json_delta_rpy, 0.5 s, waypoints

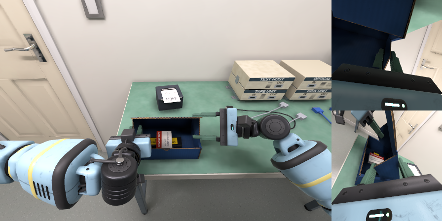R 531 -109 123, 27 93 -25, 70 -1 71, 59. L 526 95 112, 93 3 -37, -4 100 -4, 20. Base. Head -1 42. Camera 207 -1 488, 74 -1 -67, -1 -100 0

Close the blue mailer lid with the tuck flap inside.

{"right": {"position": {"x": 0.1, "y": 0.0, "z": -0.5}, "rotation": {"roll": -0.1, "pitch": -0.1, "yaw": 0.1}, "grip": 0.49}, "left": {"position": {"x": -50.1, "y": 8.3, "z": 28.0}, "rotation": {"roll": -1.5, "pitch": 2.5, "yaw": 0.5}}}
